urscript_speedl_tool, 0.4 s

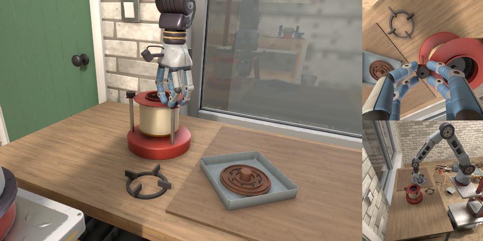R -13 220 668, 0 100 0, -58 0 82, 16, tips 18 -16 146, 18 16 147, -18 16 146, -18 -16 147. Camera 402, 1 39 92, 100 -4 0

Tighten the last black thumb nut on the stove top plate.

speedl(in_tool([0.000, -0.001, 0.001, -0.01, 0.01, -2.26]), a=5)
rq_move(230)
set_thumb([0.000, 0.007, 0.000])
set_index([0.000, -0.009, 0.001])
set_middle([0.000, -0.008, 0.000])
set_ring([0.000, 0.010, 0.000])
